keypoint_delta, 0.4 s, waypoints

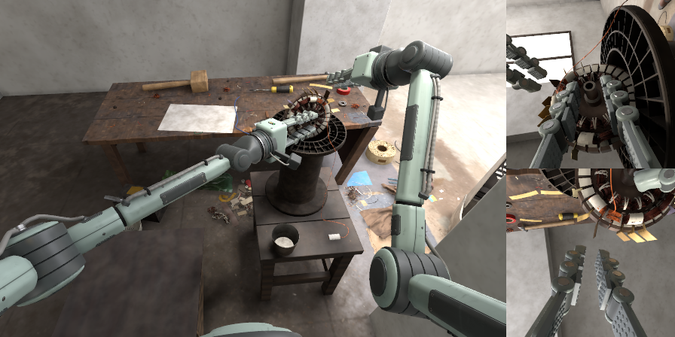R 205 329 621, -29 55 78, -93 -35 -10, 14. L 140 413 564, 74 14 66, -1 98 -20, 27. Camera 1091, 0 71 70, 100 0 0

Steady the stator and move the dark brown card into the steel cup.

R495515496500501501500501501 L500500500500473505500526495
